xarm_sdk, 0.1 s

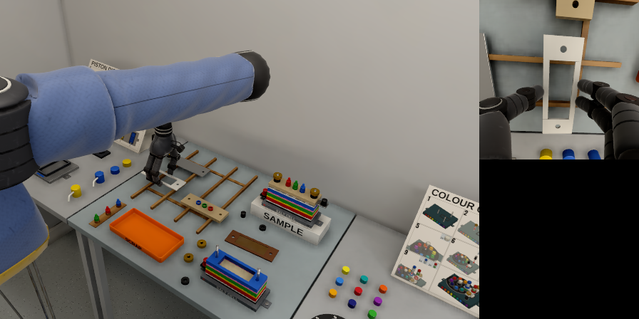R 741 65 59, -4 0 -100, -100 -1 4, 51, tips 0 -35 176, 15 38 178, -15 38 178. Base. Camera -131 -750 948, 72 41 -56, 54 -84 7
arm.set_servo_cartesian([740.8, 64.8, 58.9, 177.7, 0.2, -89.5])
arm.set_gripper_position(286)
arm.move_thumb(0.0, -35.5, 176.1)
arm.move_index(15.2, 38.2, 177.8)
arm.move_middle(-15.2, 38.2, 177.9)
base.move(0.0, 0.0, 0.0)

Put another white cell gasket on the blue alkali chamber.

arm.set_servo_cartesian([739.7, 62.5, 63.0, 177.6, 0.2, -89.5])
arm.set_gripper_position(205)
arm.move_thumb(0.0, -26.5, 174.0)
arm.move_index(15.2, 29.9, 175.9)
arm.move_middle(-15.2, 30.0, 176.0)
base.move(0.0, -0.1, 0.0)
